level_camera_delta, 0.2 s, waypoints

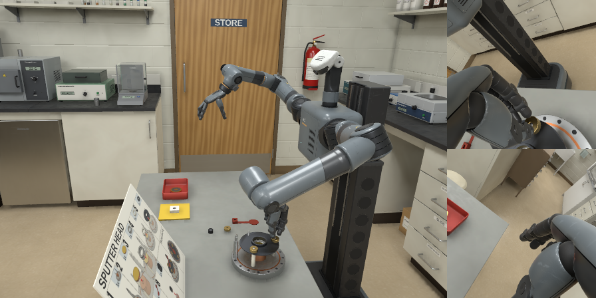R -48 391 1618, 0 100 1, -99 0 -10, 96, tips 17 -13 122, 29 106 123, 6 107 125, -18 107 121. L 168 574 896, -1 100 0, -65 -1 -76, 6, tips 16 -35 124, 25 -58 125, 6 -58 124, -13 -40 67. Base. Camera 681, 1 33 95, 100 -2 0

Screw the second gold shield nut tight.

R501500500 L502500499501440501499t500500499i500501500m500501500r500500500 B500500500
